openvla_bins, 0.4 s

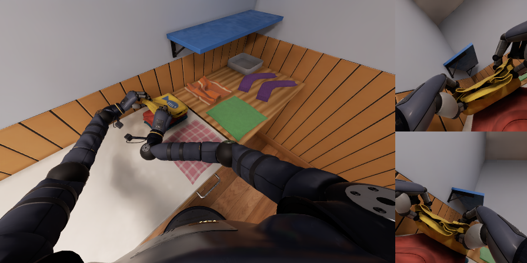R -167 -96 662, 5 -42 91, 28 -87 -41, 4, tips 16 38 124, 24 57 125, 7 56 125, -10 43 56, -22 42 51. L -263 -164 713, 63 -10 77, -39 82 43, 3, tips 17 -37 124, 23 -56 125, 6 -54 123, -10 -43 56, -22 -41 51. Base. Head -11 53. Camera 1378, 0 -60 -80

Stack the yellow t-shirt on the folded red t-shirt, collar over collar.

120 142 133 128 127 127 0 128 128 128 128 128 128 128 128 128 128 128 128 128 128 128 120 142 133 128 128 128 0 128 128 128 128 128 128 128 128 128 128 128 128 128 128 128 128 128 128 128 128
